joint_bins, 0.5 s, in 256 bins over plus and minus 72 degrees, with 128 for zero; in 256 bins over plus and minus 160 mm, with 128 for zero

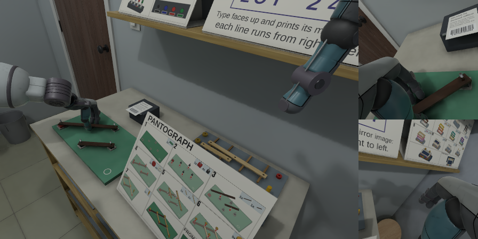R joints 149 38 -81 116 -91 115 -78, 590 -99 522, 0 -1 -100, 87 -50 0, 119, tips 21 -14 152, 30 130 154, 6 130 155. L joints 117 113 -110 124 40 -61 81, 428 681 43, 1 0 -100, -62 -79 0, 30, tips 21 -32 153, 34 -82 154, 9 -83 154. Torso joints 432. Base. Camera 334 -136 609, 48 66 -58, 83 -56 6

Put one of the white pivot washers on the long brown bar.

128 128 128 128 128 128 128 255 128 128 128 128 128 128 128 128 128 130 130 134 130 134 123 122 65 128 128 128 128 127 128 128 128 128 128 128 128 128
